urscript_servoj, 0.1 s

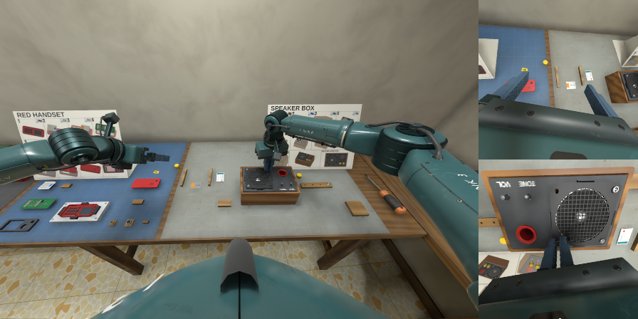R joints 84 19 -98 64 -90 78 -147, 566 -116 103, -1 1 -100, -22 98 1, 8. L joints 84 77 -93 120 -122 46 42, 509 297 217, 68 -19 -71, -25 -97 3, 110. Torso joints 439. Base. Head 0 43. Camera 112 0 570, 73 0 -68, 0 -100 0
servoj([1.4575, 0.3389, -1.7184, 1.1222, -1.5757, 1.3538, -2.5739]) # right
rq_move(237) # right
servoj([1.4671, 1.3446, -1.6151, 2.0954, -2.1360, 0.7974, 0.7360]) # left
rq_move(0) # left
set_torso([0.439])
set_base([0.000, 0.000, 0.0000])
set_head([0.0011, 0.7512])

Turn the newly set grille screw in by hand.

servoj([1.4535, 0.3393, -1.7110, 1.1189, -1.5767, 1.3571, -2.0895]) # right
rq_move(255) # right
